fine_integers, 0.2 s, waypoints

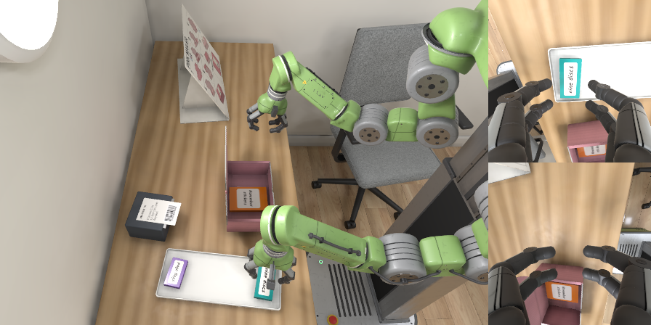R 457 -344 124, 18 0 -98, -98 1 -18, 36, tips 18 -26 131, 18 26 130, -18 26 131, -18 -26 131. L 483 146 96, 0 0 -100, 97 -23 0, 53, tips 18 35 147, 18 -35 147, -18 -34 146, -18 34 147. Base. Camera 611 474 976, -7 -61 -79, -100 6 5
45721,-34381,12357,-21164,21440,-1901,3574,1834,-2589,13060,1842,2585,13031,-1842,2596,13080,-1842,-2611,13086,48336,14595,9599,-24650,-19426,41,5338,1838,3482,14682,1842,-3456,14690,-1842,-3447,14645,-1842,3430,14694,0,0,0

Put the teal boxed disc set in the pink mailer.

45742,-34379,12341,-21157,21434,-1905,3583,1833,-2620,13063,1842,2609,13041,-1842,2539,13084,-1842,-2688,13059,48334,14577,8142,-24656,-19423,41,5338,1838,3532,14698,1842,-3445,14681,-1842,-3376,14688,-1842,3427,14685,4,12,2
